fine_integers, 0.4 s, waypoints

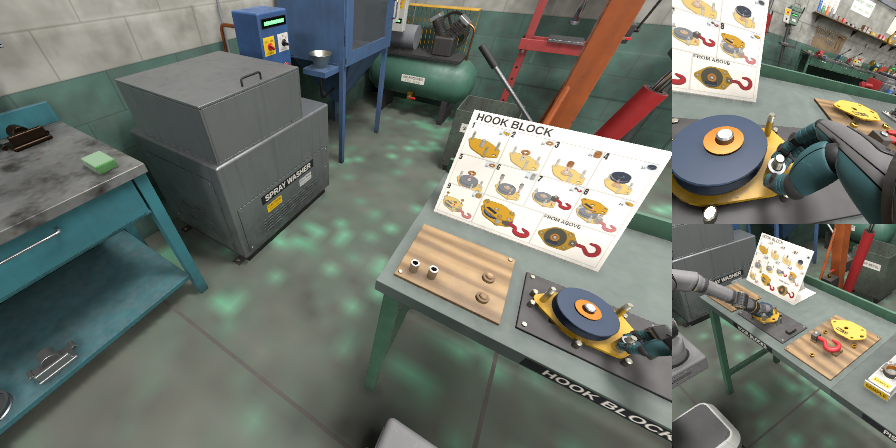R 494 -142 42, 26 39 -88, 84 -54 1, 15, tips 14 23 104, 20 50 106, 5 51 105. Base. Camera 9 202 571, 61 38 -69, 53 -85 0
49359,-14193,4215,-24974,-13674,-6258,1452,1353,2341,10440,1980,5040,10572,482,5065,10534,0,0,0

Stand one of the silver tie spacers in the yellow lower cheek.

49341,-14188,3986,-24977,-13675,-6250,55,1469,3238,10241,1881,4340,10272,482,4958,10432,-5,6,0
